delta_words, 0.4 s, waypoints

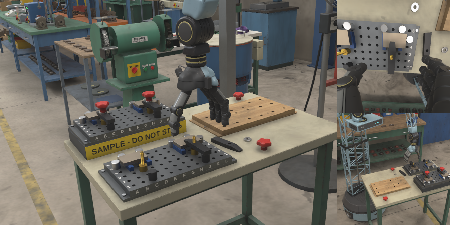R 63 437 1071, 0 100 1, 86 0 50, 137, tips 0 -81 176, 30 78 178, 0 78 179, -30 79 179. Camera 570, -2 35 94, 100 6 0

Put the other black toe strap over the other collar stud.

R right 15 up 3 away 14 ccw 1 close 24t500511500i500483500m500484500r500482500
